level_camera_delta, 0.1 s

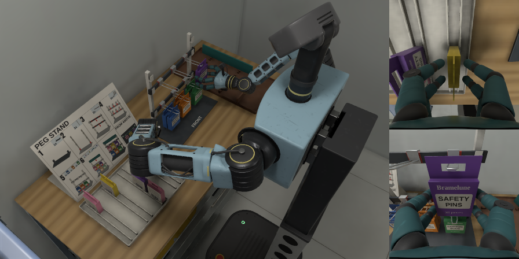R 37 1018 1149, -84 19 51, 52 1 86, 65, tips 19 -40 131, 19 41 131, -19 41 131, -19 -40 131. L -167 1153 770, 0 100 0, 59 0 81, 33, tips 19 24 131, 19 -25 131, -19 -25 131, -19 25 131. Base. Camera 2015, 0 77 63, 100 0 0

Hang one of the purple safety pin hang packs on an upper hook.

R479503515500500500485t500506500i500491499m500490499r500510499 L500506500501500501500t500500500i500500500m500500500r500500500
